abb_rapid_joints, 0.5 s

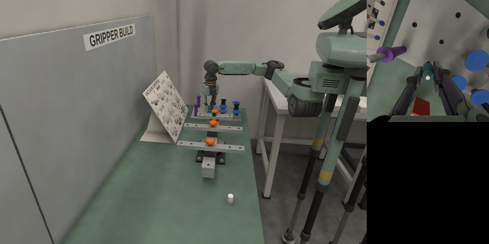R joints 71 99 -84 102 -79 94 81, 698 -168 78, 0 0 -100, -76 -65 0, 24. Torso joints 611. Base. Camera 389 1102 644, 31 -84 -45, -94 -35 -1
MoveAbsJ [71.2,99.5,-83.9,101.6,-79.5,94.0,81.1], vmax, fine, tool0;
g_MoveTo 24.1;
Set_torso [611.3];
Set_base [0.0,0.0,0.0];

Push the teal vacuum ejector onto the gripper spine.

MoveAbsJ [63.0,106.5,-76.7,100.4,-71.0,99.7,88.0], vmax, fine, tool0;
g_MoveTo 13.3;
Set_torso [610.3];
